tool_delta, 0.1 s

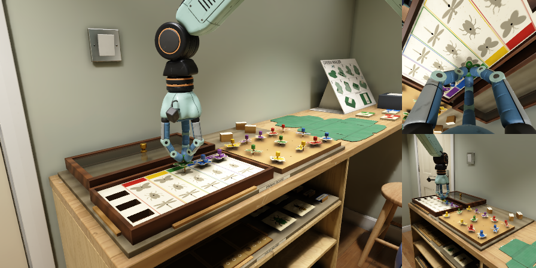R -46 216 605, 1 100 1, -80 0 60, 5, tips 0 -11 146, 9 5 146, -9 5 146. Base. Camera 291, -1 27 96, 100 3 0

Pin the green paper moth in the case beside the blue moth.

R500500503500500500495t500514492i482489488m517488488
